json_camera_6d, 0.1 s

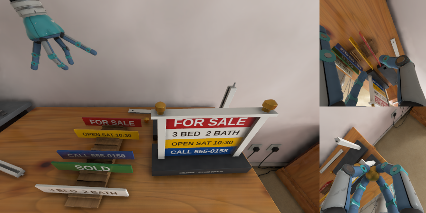R 325 -34 198, 9 44 89, -1 90 -45, 21, tips 0 -17 123, 17 0 123, 0 18 123, -17 0 123. L -310 -144 385, 17 76 63, -24 -59 77, 38, tips 0 26 123, 96 0 109, 0 -26 124, -96 0 109. Base. Head 26 37. Camera 428, 0 -80 -60
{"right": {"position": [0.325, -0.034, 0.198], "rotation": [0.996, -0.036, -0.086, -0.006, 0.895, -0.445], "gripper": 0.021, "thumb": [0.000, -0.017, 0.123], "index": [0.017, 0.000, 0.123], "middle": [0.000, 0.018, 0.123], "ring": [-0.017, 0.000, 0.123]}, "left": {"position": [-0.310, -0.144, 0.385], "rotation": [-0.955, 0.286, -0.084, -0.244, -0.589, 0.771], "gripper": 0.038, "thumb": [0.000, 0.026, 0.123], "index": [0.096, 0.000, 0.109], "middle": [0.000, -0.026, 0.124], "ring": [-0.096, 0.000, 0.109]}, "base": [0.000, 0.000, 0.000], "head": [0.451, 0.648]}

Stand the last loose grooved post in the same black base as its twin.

{"right": {"position": [0.325, -0.034, 0.198], "rotation": [0.996, -0.036, -0.087, -0.006, 0.896, -0.444], "gripper": 0.006, "thumb": [0.000, -0.007, 0.118], "index": [0.002, -0.001, 0.115], "middle": [0.000, 0.001, 0.114], "ring": [-0.002, -0.001, 0.117]}, "left": {"position": [-0.358, -0.126, 0.368], "rotation": [-0.971, 0.234, -0.054, -0.192, -0.621, 0.760], "gripper": 0.038, "thumb": [0.000, 0.026, 0.123], "index": [0.095, 0.000, 0.109], "middle": [0.000, -0.026, 0.123], "ring": [-0.095, 0.000, 0.109]}, "base": [0.000, 0.000, 0.000], "head": [0.450, 0.648]}
